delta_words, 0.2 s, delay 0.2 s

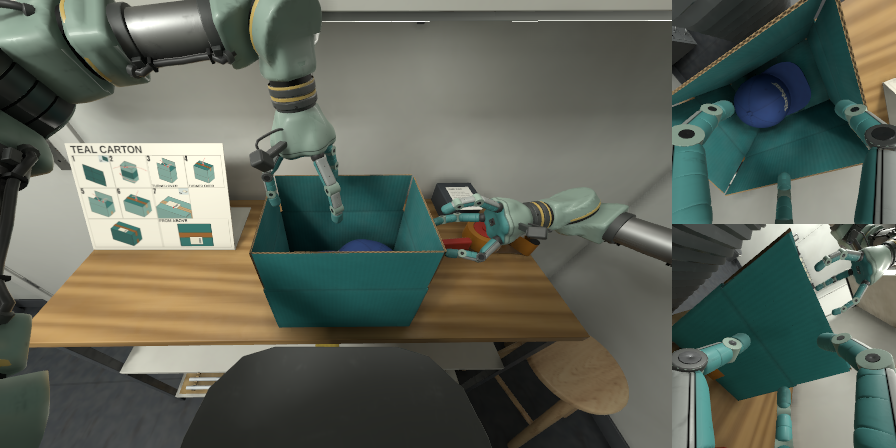R 225 356 346, -98 18 -1, -10 -48 87, 84, tips 0 -51 146, 43 25 146, -43 25 146. L -37 263 338, 11 99 -2, -99 11 -5, 124, tips 0 71 147, 60 -35 147, -60 -35 147. Base. Head 0 45. Camera 1366, 0 71 71, 100 0 0

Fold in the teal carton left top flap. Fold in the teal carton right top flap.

R left 7 down 17 away 5 tipleft 6 close 2t500502500i499500500m500500500 L left 93 up 28 near 1 tipnear 7 ccw 19 tipright 20 close 11t500495500i495503500m505502500 B500500500 E499500
